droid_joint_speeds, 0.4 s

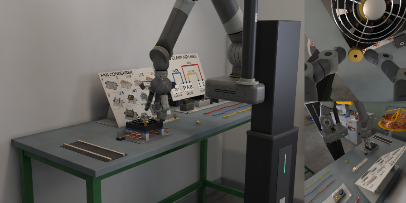R joints -78 25 -32 135 23 31 37, 305 282 98, 0 0 -100, 91 -41 0, 29, tips 0 -27 176, 30 122 160, 0 25 178, -30 122 160. Torso joints 849. Base. Camera -866 1416 466, 72 -67 -18, -68 -73 0

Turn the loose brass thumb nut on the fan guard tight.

[0.01, 0.00, 0.01, 0.01, 0.01, -0.01, -0.01, 0.86, 0.000, 0.020, 0.000, 0.000, 0.000, 0.000, 0.000, -0.018, 0.000, 0.000, 0.001, 0.001, 0.000, 0.000, 0.000, 0.000]
